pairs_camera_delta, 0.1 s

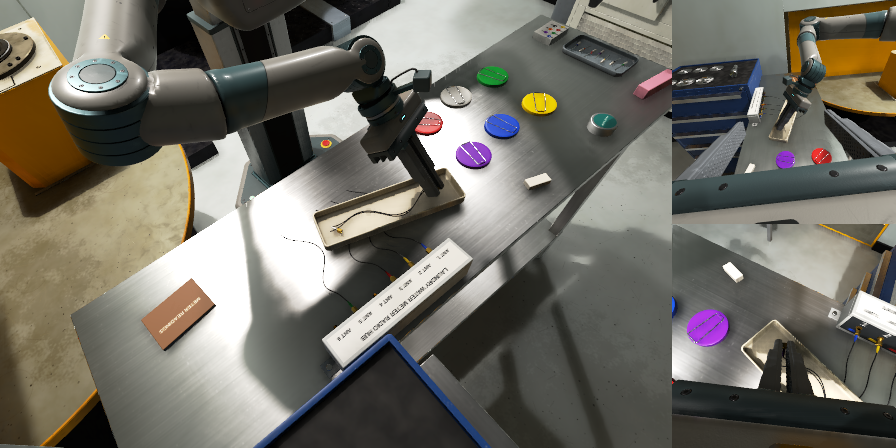R 179 -68 693, 58 67 47, -53 74 -41, 7. L 328 -369 564, -68 73 7, -64 -64 43, 128. Camera 600, -10 -54 -84

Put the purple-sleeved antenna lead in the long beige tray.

R: position x=+17 y=+0 z=+14 rotation rx=+0.0 ry=+0.1 rz=-0.1 grip=-7 | L: position x=+0 y=+0 z=+0 rotation rx=+0.0 ry=+0.0 rz=+0.0
